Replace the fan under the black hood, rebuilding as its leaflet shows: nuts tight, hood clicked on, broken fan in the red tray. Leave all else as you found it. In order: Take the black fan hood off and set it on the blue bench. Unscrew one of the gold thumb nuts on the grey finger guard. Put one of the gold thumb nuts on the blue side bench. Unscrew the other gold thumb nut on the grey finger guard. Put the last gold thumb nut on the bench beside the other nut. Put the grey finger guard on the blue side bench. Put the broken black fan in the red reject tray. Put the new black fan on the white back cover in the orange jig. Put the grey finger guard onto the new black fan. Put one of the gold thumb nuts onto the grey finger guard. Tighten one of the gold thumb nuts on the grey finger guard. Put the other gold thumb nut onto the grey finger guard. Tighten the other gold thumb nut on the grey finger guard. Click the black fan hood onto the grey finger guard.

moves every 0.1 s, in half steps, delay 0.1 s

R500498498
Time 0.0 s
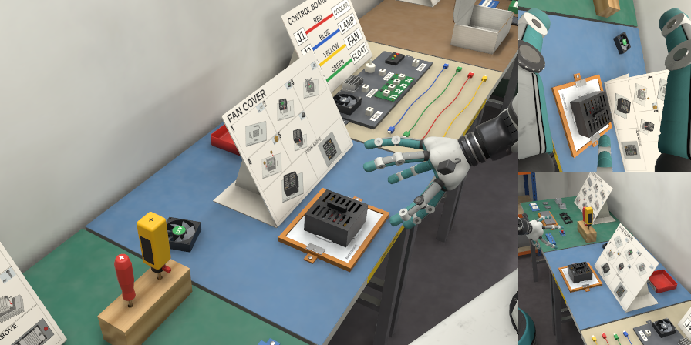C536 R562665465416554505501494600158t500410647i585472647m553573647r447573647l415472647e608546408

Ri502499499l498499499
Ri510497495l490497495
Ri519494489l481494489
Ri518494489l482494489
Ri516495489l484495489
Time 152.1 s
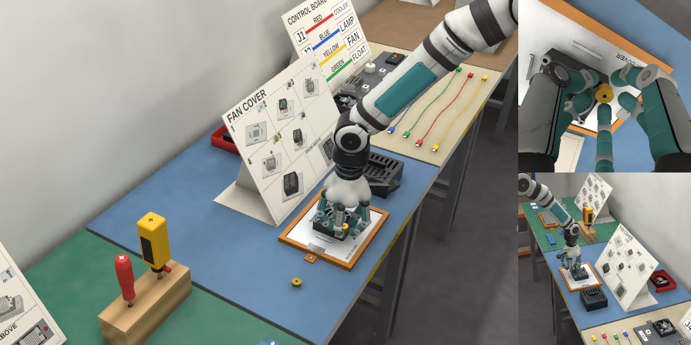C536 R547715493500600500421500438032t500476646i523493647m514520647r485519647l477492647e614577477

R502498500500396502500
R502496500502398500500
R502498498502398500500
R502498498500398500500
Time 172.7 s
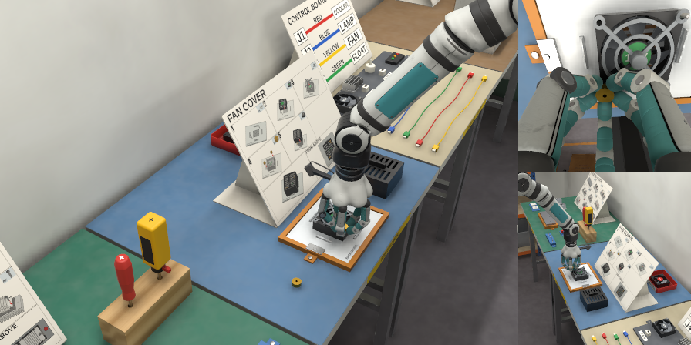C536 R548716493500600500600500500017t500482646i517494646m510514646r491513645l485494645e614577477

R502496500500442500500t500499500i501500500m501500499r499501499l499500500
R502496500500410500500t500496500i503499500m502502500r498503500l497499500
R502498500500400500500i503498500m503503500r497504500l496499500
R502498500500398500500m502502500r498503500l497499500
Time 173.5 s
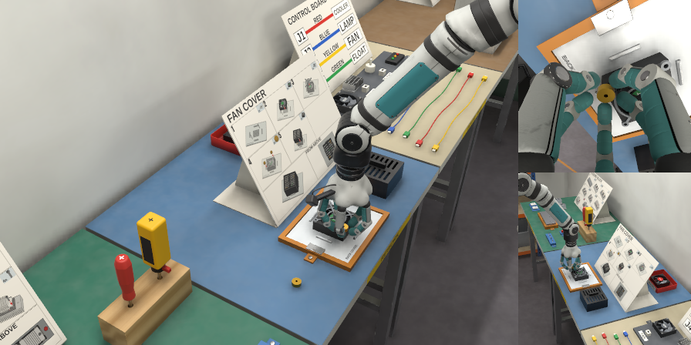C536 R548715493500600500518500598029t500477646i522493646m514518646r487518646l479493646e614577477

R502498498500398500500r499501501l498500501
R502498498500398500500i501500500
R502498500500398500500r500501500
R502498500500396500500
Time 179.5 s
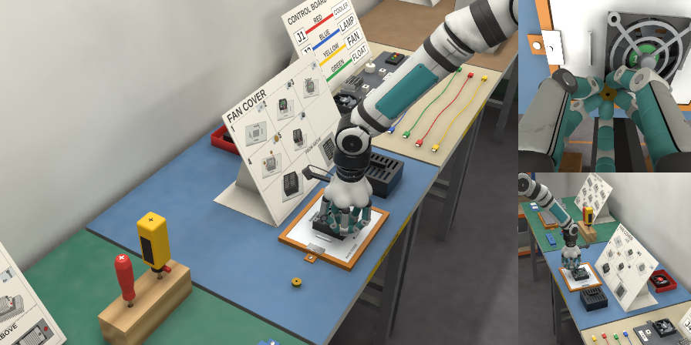C536 R548716492500600500600500504013t500485645i517491647m511513646r495511644l490498643e614577476

R501496504t498511494i482515487l518501488
Rt498511494i482517487m483485487r508483488l518500488
Rt499511494i482515487m485485487r508484488l517501488
Rt499505497i491506495m492493495r504492495l509500495
Rt500499500i499500500m500499500r501500500l500501500
R503494505i501500500m500501500r500501500l499500500
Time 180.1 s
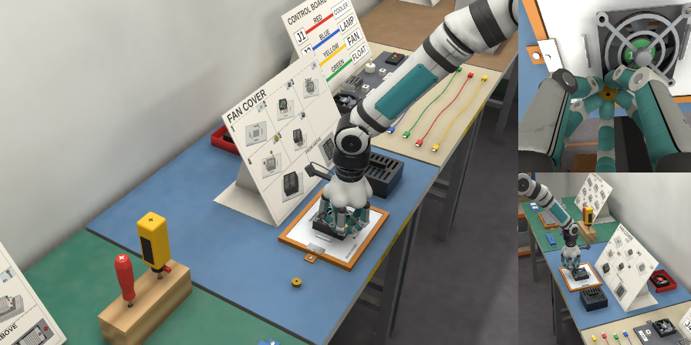C536 R548716492500600500600500496015t500484645i517490647m513513646r495512644l490499643e614577476

Rm500501500
Rt500500499i502501500m501501500r500500499l501499499
Rt500499499i502500500m501501500r500500499l501499499
Rt500495500i506500500m503504500r497504500l496497500
Rt500494501i507501500m502505500r494506501l492495501
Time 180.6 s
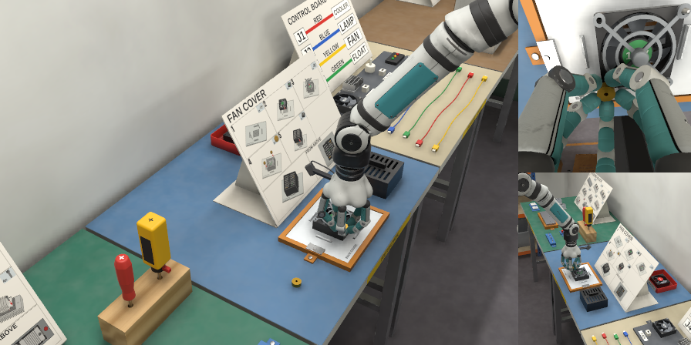C536 R548715493500600500600500496021t500480645i519489647m514515647r493514644l485498644e614577477

Ri505502500r493506502l490493502
R502496498500496502500i501502500m500503500r495503502l494496502
R502482498500468502500
R502468498500436500500i499501500m499501500
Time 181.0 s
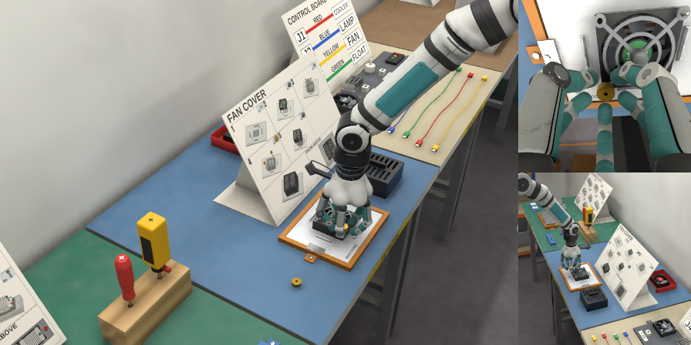C536 R548715493500600500600500501032t500476646i524491647m515519647r486519646l477492646e614577477

R499470496503416505500
R495482493504408509500i500501500
R491490486507406514500
R486494479510408521500
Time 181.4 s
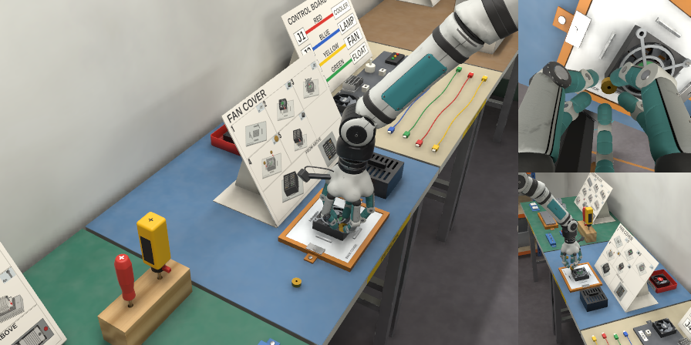C536 R546710492495600501579503561032t500476646i523492647m514520647r486519646l477492646e617573475

R482498471515412526500
R479500467519416527500
R472504461521416525500
R462508451527412518500
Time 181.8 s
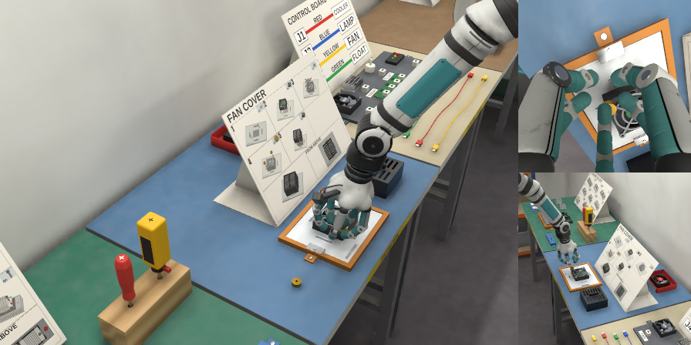C536 R541710485475597503523503597032t500476646i523492647m514520647r486519646l477492646e620570472

R458510448530410511500
R462508451530408503500
R466508458530408496500
R468506460529408490500
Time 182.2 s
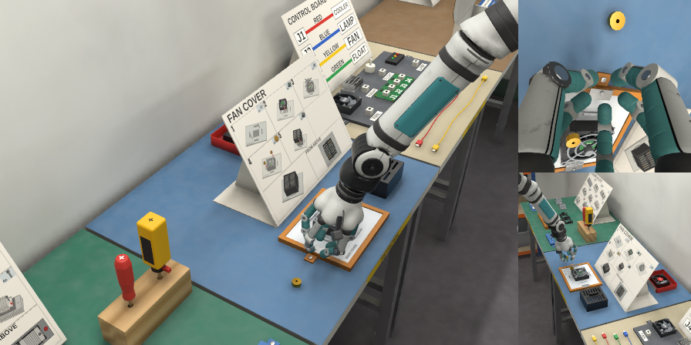C536 R531712475467594504455481587032t500476646i523492647m514520647r486519646l477492646e616573467

R467506462527410481500
R469506462520412474500
R471506465515416471500
R471504467509418469500
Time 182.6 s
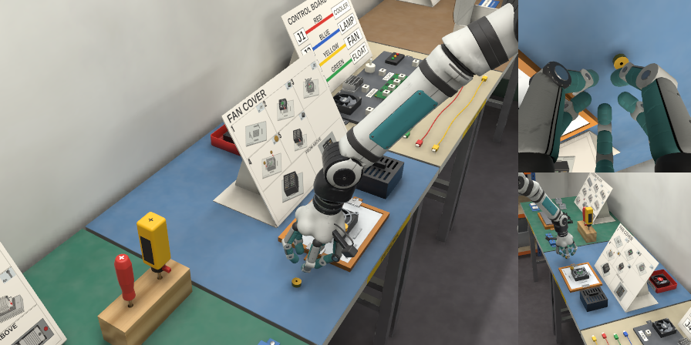C536 R524715466481598502408481535032t500476646i523492647m514520647r486519646l477492646e610580463

R472504469503422466500
R484502480501448478500
hold
R504496501500498500500
